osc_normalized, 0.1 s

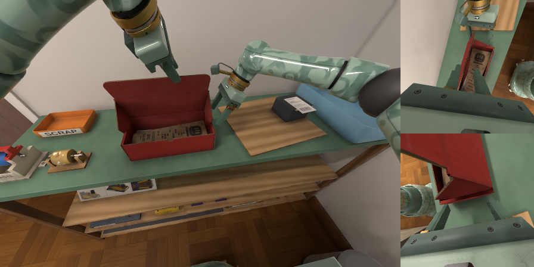R 585 -142 123, 1 46 -89, 100 -1 0, 85. L 533 -8 310, 44 -31 -84, -90 -8 -44, 30. Base. Head -10 46. Camera 182 -14 448, 69 -12 -72, -17 -99 0

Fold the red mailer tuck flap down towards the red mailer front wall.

[0.002, 0.017, -0.046, -0.001, 0.005, 0.011, -0.54, 0.013, -0.014, 0.001, 0.011, -0.004, -0.026, 0.45, 0.000, 0.000, 0.000, 0.000, 0.000]
